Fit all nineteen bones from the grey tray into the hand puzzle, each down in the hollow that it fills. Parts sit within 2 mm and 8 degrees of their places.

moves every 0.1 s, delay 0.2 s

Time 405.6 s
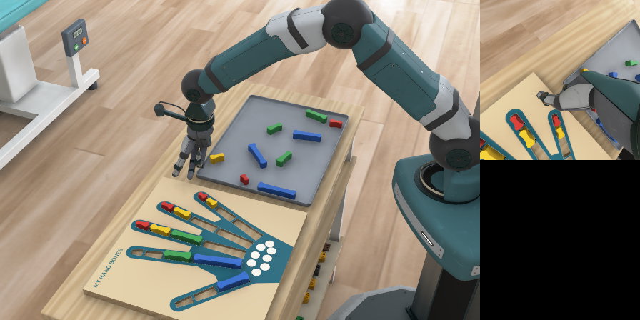C539 R472737523482580442522560577000t555541618i521545620m505541564e549630509

R520504525500538500500
R518505525500538500500
R517506525500537500500
R514506522500531500500
R511505518500524499500
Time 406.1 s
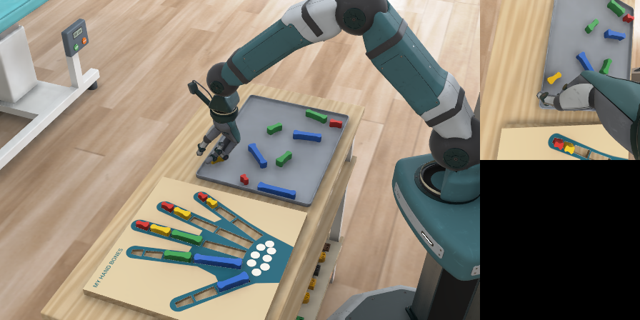C539 R481739538448580468568560542000t555541618i521545620m505541564e555625513

R507504512500517499500
R504504507500510500500
R502502503500505500500
hold
hold
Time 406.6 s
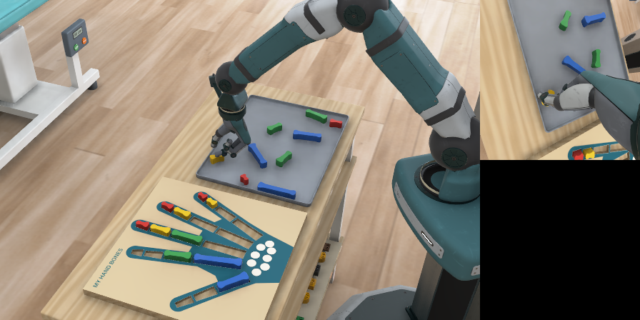C539 R485741546441580488578560516000t555541618i521545620m505541564e556625516

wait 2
R499505499t500499500
R499510499500499500500
R500511500
R500509500t500499500
R500506500t500499500
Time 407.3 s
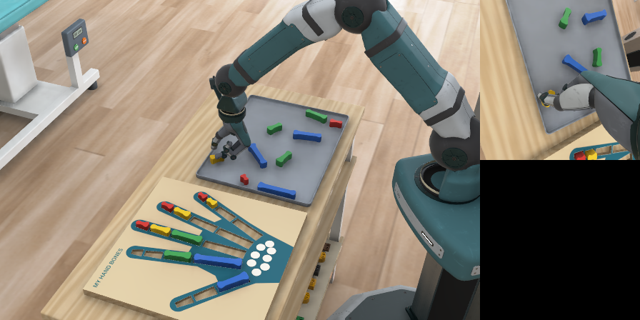C539 R485743546441580488578560516000t555541618i521545620m505541564e555626516

R500504500
hold
hold
hold
Rt497503501
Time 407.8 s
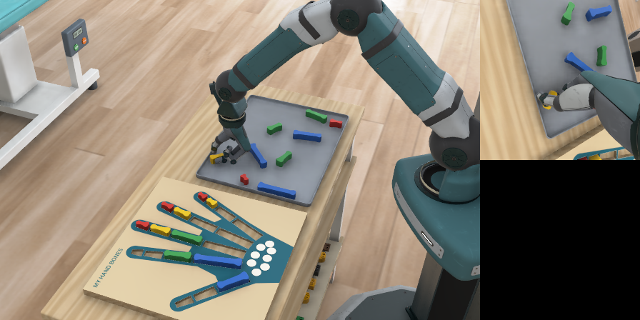C539 R485746546441580488578560516000t555539618i521545620m505541564e554628517

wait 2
Rt497502501
Rt497500501
hold
Rt497500501
Rt497502500
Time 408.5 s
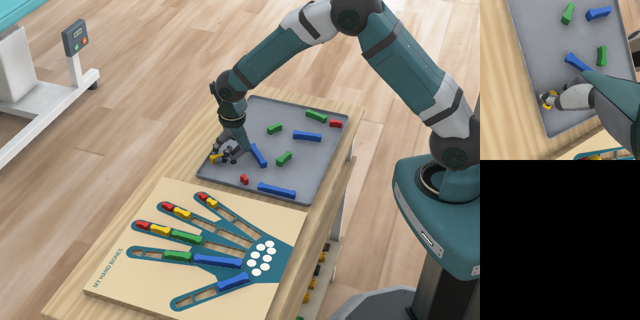C539 R485746546441580488578560516000t551543620i521545620m505541564e554628517

hold
Rt497502500
Rt497503500
hold
Rt497503500
